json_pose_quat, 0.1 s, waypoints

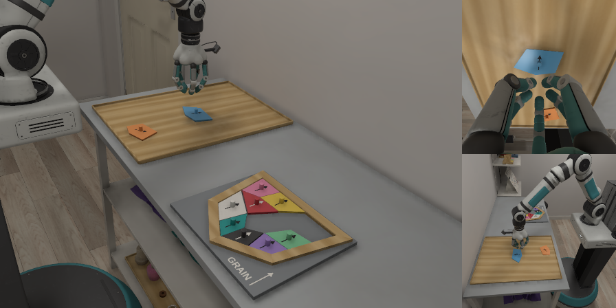R 578 117 108, 0 0 -100, -81 -59 0, 25, tips 0 -21 147, 20 -6 147, 12 17 147, -12 17 146, -20 -6 147. Base. Camera -70 -1023 641, 51 70 -51, 83 -56 6
{"arm": {"position": [0.578, 0.117, 0.108], "rotation": [0.000, -0.892, 0.452, 0.001], "gripper": 0.025, "thumb": [0.000, -0.021, 0.147], "index": [0.020, -0.006, 0.147], "middle": [0.012, 0.017, 0.147], "ring": [-0.012, 0.017, 0.146], "little": [-0.020, -0.006, 0.147]}, "base": [0.000, 0.000, 0.000]}

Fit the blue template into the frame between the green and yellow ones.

{"arm": {"position": [0.586, 0.112, 0.088], "gripper": 0.026, "thumb": [0.000, -0.021, 0.146], "index": [0.020, -0.006, 0.146], "middle": [0.013, 0.017, 0.146]}}
